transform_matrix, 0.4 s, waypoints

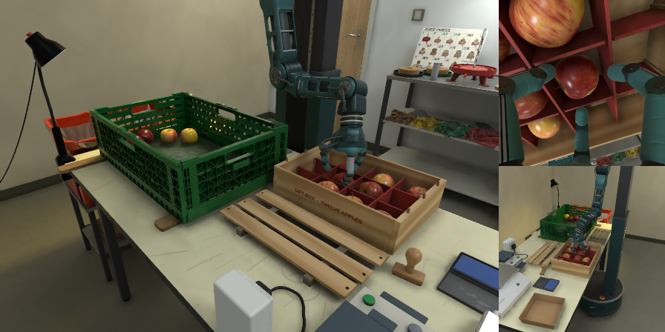R 124 352 81, -15 -15 -98, -68 -70 21, 72, tips 0 -45 152, 38 22 152, -38 22 152. Base. Camera 893 797 532, -59 -67 -45, -75 67 0
matrix: 0.715 -0.683 -0.146 0.124 -0.699 -0.700 -0.147 0.352 -0.001 0.207 -0.978 0.081; gripper: 0.072; thumb: 0.000 -0.045 0.152; index: 0.038 0.022 0.152; middle: -0.038 0.022 0.152
base: 0.000 0.000 0.000

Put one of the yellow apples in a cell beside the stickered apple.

matrix: 0.646 -0.750 -0.138 0.157 -0.762 -0.626 -0.165 0.336 0.037 0.212 -0.977 0.143; gripper: 0.077; thumb: 0.000 -0.047 0.152; index: 0.041 0.024 0.152; middle: -0.040 0.023 0.152
